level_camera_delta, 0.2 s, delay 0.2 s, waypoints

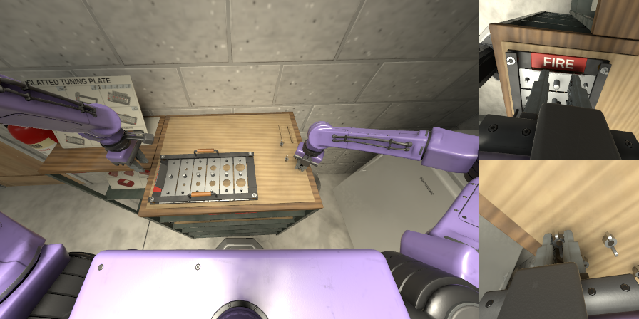R 265 605 342, 1 100 0, -88 0 48, 15. L -354 499 289, 0 100 -1, 4 1 100, 28. Base. Head 0 58. Camera 629, 0 85 53, 100 0 0

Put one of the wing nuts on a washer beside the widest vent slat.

R498493498500500500493 L500500500500499500500 B500500500
